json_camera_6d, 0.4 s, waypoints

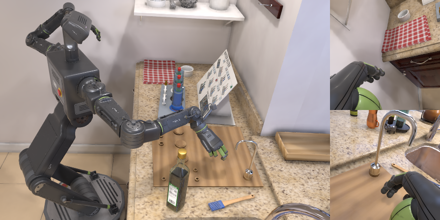R 241 189 1410, 29 65 70, 55 49 -68, 56, tips 15 11 124, 24 82 125, 7 83 125, -10 40 66, -22 39 60. L -460 -427 1918, -6 82 57, -84 27 -47, 96, tips 15 12 123, 21 -106 124, 4 -106 125, -13 -107 122, -28 -104 102. Base. Camera 1022, 7 -82 -57
{"right": {"position": [0.241, 0.189, 1.410], "rotation": [0.785, -0.583, 0.209, 0.546, 0.491, -0.679], "gripper": 0.056, "thumb": [0.015, 0.011, 0.124], "index": [0.024, 0.082, 0.125], "middle": [0.007, 0.083, 0.125], "ring": [-0.010, 0.040, 0.066], "little": [-0.022, 0.039, 0.060]}, "left": {"position": [-0.460, -0.427, 1.918], "rotation": [0.541, 0.504, -0.674, -0.839, 0.266, -0.475], "gripper": 0.096, "thumb": [0.015, 0.012, 0.123], "index": [0.021, -0.106, 0.124], "middle": [0.004, -0.106, 0.125], "ring": [-0.013, -0.107, 0.122], "little": [-0.028, -0.104, 0.102]}, "base": [0.000, 0.000, 0.000]}

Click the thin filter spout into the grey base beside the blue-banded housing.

{"right": {"position": [0.328, 0.274, 1.368], "rotation": [0.854, -0.521, -0.013, 0.329, 0.559, -0.761], "gripper": 0.056, "thumb": [0.015, 0.012, 0.124], "index": [0.024, 0.082, 0.125], "middle": [0.007, 0.083, 0.125], "ring": [-0.010, 0.040, 0.066], "little": [-0.021, 0.039, 0.060]}, "left": {"position": [-0.460, -0.427, 1.918], "rotation": [0.541, 0.504, -0.673, -0.839, 0.265, -0.476], "gripper": 0.096, "thumb": [0.015, 0.012, 0.123], "index": [0.021, -0.106, 0.124], "middle": [0.004, -0.106, 0.125], "ring": [-0.013, -0.107, 0.122], "little": [-0.028, -0.104, 0.102]}, "base": [0.000, 0.000, 0.000]}
